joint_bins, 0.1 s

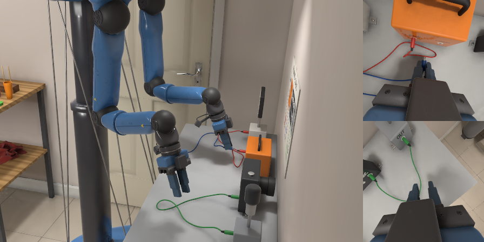R joints 32 -15 126 0 -87 1, 365 -395 125, 33 -21 -92, -54 -84 -1, 26. L joints -29 -2 105 -11 -83 28, 465 49 80, 38 0 -92, 0 -100 0, 11. Torso joints 800. Base. Camera 568 -1406 812, -19 90 -40, 97 22 4

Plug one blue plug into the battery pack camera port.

128 128 128 128 128 128 71 125 135 115 127 134 133 0 128 128 128 128
